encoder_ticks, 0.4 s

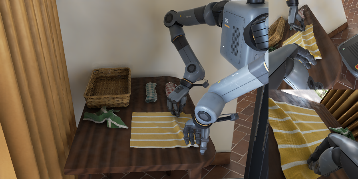R joints 65 60 -127 134 -16 -59 110, 323 -74 16, 0 0 -100, 89 46 0, 0, tips 15 42 122, 24 48 124, 6 48 124, -13 48 121. L joints 74 104 -120 144 89 -21 -47, 302 242 57, 1 7 -100, -13 99 6, 47, tips 17 -15 124, 26 -78 125, 6 -78 125, -15 -79 121. Torso joints 658. Base. Camera 538 1063 648, -1 -92 -40, -100 3 -4
2787,2729,599,3573,1868,1381,3297,0,15,42,122,24,48,124,6,48,124,-13,48,121,2887,3227,677,3682,3058,1813,1512,47,17,-15,124,26,-78,125,6,-78,125,-15,-79,121,658,0,0,2048

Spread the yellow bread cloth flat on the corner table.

2786,2728,600,3569,1868,1382,3299,0,19,58,115,23,36,119,6,44,121,-13,48,121,2947,3225,586,3679,2824,1903,1852,47,17,-14,123,26,-79,125,6,-78,125,-16,-79,121,657,0,0,2048
